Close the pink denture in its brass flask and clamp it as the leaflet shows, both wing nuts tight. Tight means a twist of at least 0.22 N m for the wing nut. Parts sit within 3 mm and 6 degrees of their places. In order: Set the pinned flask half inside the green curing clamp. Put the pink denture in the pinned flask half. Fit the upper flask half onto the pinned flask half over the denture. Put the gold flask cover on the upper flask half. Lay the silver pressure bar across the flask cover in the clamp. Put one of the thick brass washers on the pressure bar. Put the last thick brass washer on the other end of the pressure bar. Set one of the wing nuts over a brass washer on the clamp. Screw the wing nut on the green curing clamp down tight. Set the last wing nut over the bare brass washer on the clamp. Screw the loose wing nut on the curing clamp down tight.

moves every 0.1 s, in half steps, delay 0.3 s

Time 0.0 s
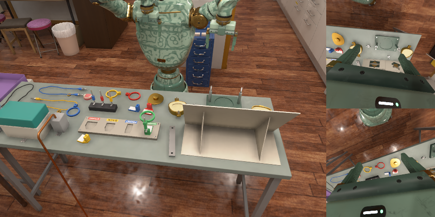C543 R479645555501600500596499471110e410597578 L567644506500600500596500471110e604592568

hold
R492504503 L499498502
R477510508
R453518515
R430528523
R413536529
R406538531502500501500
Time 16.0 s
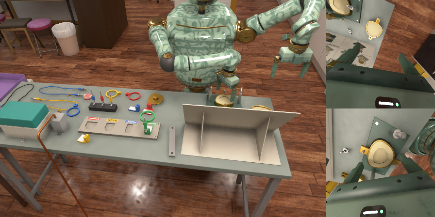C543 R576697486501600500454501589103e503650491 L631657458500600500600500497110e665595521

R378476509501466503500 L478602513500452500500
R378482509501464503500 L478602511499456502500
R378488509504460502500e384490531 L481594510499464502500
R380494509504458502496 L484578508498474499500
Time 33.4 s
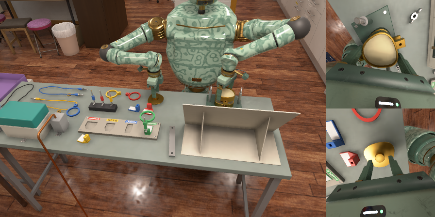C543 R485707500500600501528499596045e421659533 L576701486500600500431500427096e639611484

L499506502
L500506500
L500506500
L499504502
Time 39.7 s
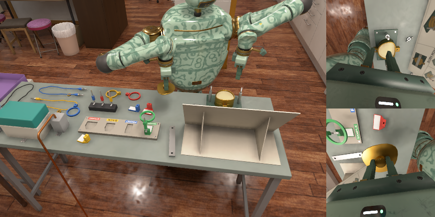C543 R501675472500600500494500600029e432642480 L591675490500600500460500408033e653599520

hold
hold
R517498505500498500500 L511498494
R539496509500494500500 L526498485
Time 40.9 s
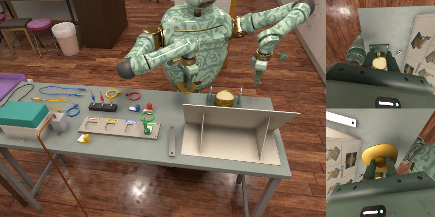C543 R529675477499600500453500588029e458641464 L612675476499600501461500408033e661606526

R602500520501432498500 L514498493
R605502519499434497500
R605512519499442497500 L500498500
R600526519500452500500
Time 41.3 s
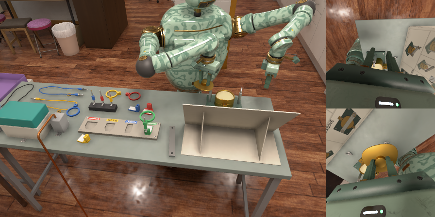C543 R551676481499600501416499554029e480637460 L620675471500600501461501408033e663609527

R575550513500470500500
R546566508
R520558504499496497500
R506540502
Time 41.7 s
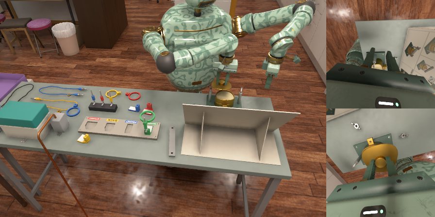C543 R572681485499600500402499518029e502634463 L620675470500600500461500408033e663609527

R499520502
hold
hold
hold
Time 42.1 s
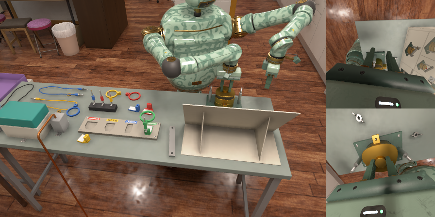C543 R577693486500600500401500515029e507642464 L620675470500600500461500408033e663609527

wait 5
L497498503
hold
hold
hold
hold
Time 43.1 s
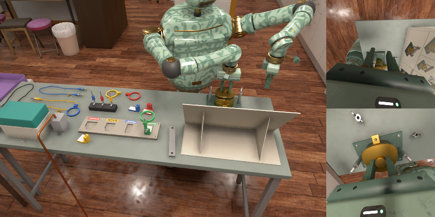C543 R576693486500600500401500515029e507642464 L620675470500600500461500408033e663609527

R501498503
R503500503501502498500e502514501
R504504506e504516502
R504506506500502500500
R502506505500502500500
R501506503
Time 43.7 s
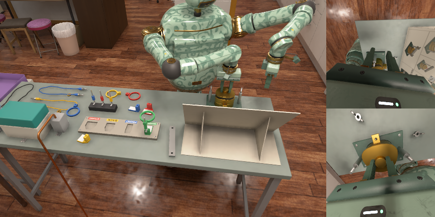C543 R577693486500600501401500516029e507643464 L620675471500600500461500408033e663609527

R499508502
R499508502
R499506502
R499504502
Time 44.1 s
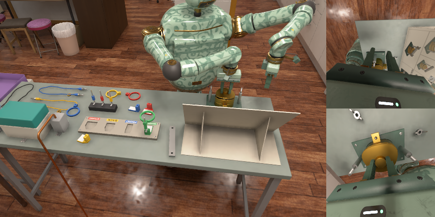C543 R578696487500600501401500517029e508645465 L620675471500600500461500408033e663609527

hold
R500500500
hold
hold
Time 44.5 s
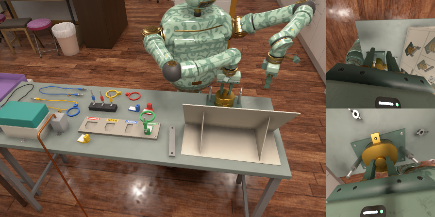C543 R578698487500600501401500517029e508647465 L620675470500600500461500408033e663609527

R499498502
L500498500
R499500502500500500511
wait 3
R500492500 L506496502
R500476500 L514490503
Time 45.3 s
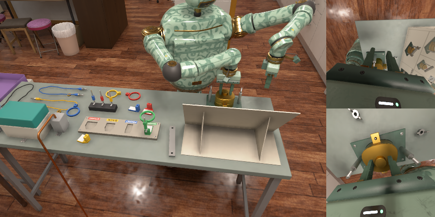C543 R578698487500600501401500517040e508647465 L620675470500600500461500408033e663609527

R500454500 L527482507
R499430497 L546472510
R498414495 L560462511
R497404490 L570454513e523510544
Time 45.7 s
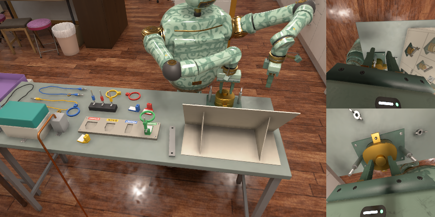C543 R578694487500600501401500517040e508646465 L622673471500600500461500408033e664609528

R496400483 L568456513
R495402476503500499500 L558464511
R490406466 L544472509
R487410458504498500500 L529480508
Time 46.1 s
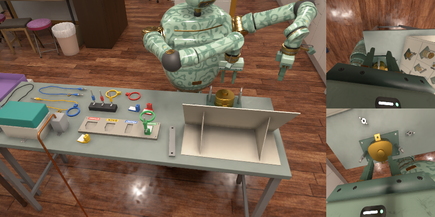C543 R577675485500600501401500516040e508634465 L636665473500600500461500408033e668610536

R484416448506498500500 L516488504
R482424439507498499500 L506496502
R475438427507498499500
R470452421507498499500
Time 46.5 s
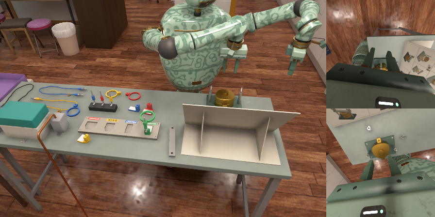C543 R575656477501600504401500515040e505619467 L644660475500600500461500408033e670610542

R463460416509498499500
R458470416509496499500
R453478418509496499500 L500498500
R444480421509496499500
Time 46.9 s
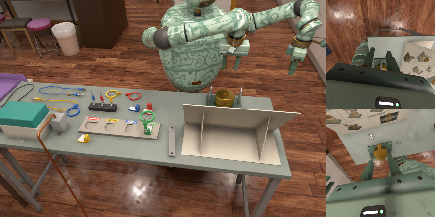C543 R569643461502599510401500514040e500610469 L645660475500600500461500408033e670610542

R437482427509496499500
R430482433509496499500
R422482442509496499500
R416482453509498499500
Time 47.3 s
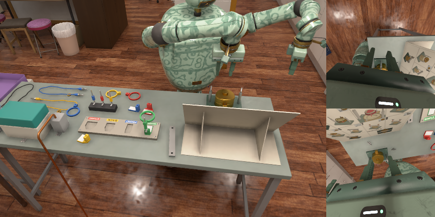C543 R559638443502598518401500511040e499606471 L645660475500600500461500408033e670610542

R410484461511498500500
R405484468511496500500
R403488478508494501500
R402498486508496501500
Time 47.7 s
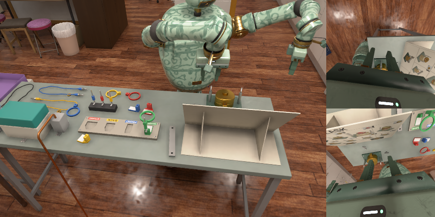C543 R541635431503597525400501509040e497604472 L645660475500600500461500408033e670610542

R402514491509496499500
R407534495509496499500
R416552499508498501500
R431568500508498501500
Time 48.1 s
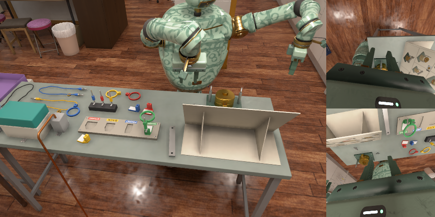C543 R521633426503595532400501506040e490602471 L645660475500600500461500408033e670610542

R444580501506498500500
R456588502504498500500
R467592502502498501500e442562487
R475596503502498501500e453564488
